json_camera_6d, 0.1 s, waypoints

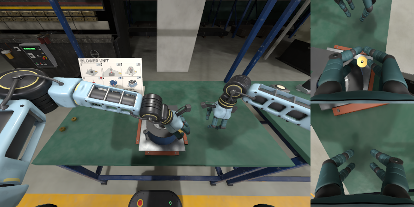R 288 95 522, 0 70 72, 17 -71 69, 35, tips 19 -25 131, 19 26 131, -19 27 131, -19 -26 131. L 127 110 463, 63 44 64, 20 70 -68, 0, tips 18 9 128, 19 -7 127, -19 -18 131, -19 18 131. Base. Head 0 46. Camera 550, 0 -70 -72
{"right": {"position": [0.288, 0.095, 0.522], "rotation": [-0.986, -0.116, 0.120, 0.167, -0.706, 0.689], "gripper": 0.035, "thumb": [0.019, -0.025, 0.131], "index": [0.019, 0.026, 0.131], "middle": [-0.019, 0.027, 0.131], "ring": [-0.019, -0.026, 0.131]}, "left": {"position": [0.127, 0.110, 0.463], "rotation": [0.749, -0.556, -0.359, 0.195, 0.704, -0.683], "gripper": 0.000, "thumb": [0.018, 0.009, 0.128], "index": [0.019, -0.007, 0.127], "middle": [-0.019, -0.018, 0.131], "ring": [-0.019, 0.018, 0.131]}, "base": [0.000, 0.000, 0.000], "head": [0.001, 0.800]}

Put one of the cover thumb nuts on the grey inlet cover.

{"right": {"position": [0.289, 0.095, 0.522], "rotation": [-0.986, -0.114, 0.118, 0.164, -0.707, 0.688], "gripper": 0.035, "thumb": [0.019, -0.026, 0.131], "index": [0.019, 0.026, 0.131], "middle": [-0.019, 0.027, 0.131], "ring": [-0.019, -0.026, 0.131]}, "left": {"position": [0.128, 0.115, 0.467], "rotation": [0.750, -0.555, -0.360, 0.193, 0.704, -0.683], "gripper": 0.000, "thumb": [0.018, 0.006, 0.128], "index": [0.019, -0.004, 0.126], "middle": [-0.019, -0.003, 0.125], "ring": [-0.019, 0.003, 0.126]}, "base": [0.001, 0.000, -0.001], "head": [0.003, 0.800]}
